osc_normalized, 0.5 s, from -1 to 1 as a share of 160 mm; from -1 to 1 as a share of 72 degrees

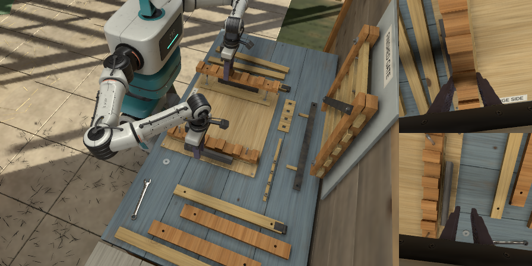R 391 -330 129, 0 0 -100, 0 -100 0, 26. L 356 138 108, 0 0 -100, 0 -100 0, 49. Base. Camera 594 -849 1023, -21 55 -81, 93 36 0

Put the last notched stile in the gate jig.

[0.000, 0.000, 0.000, 0.000, 0.000, 0.000, 0.59, 0.023, -0.064, -0.060, 0.000, 0.000, 0.000, 0.40, 0.000, 0.000, 0.000]
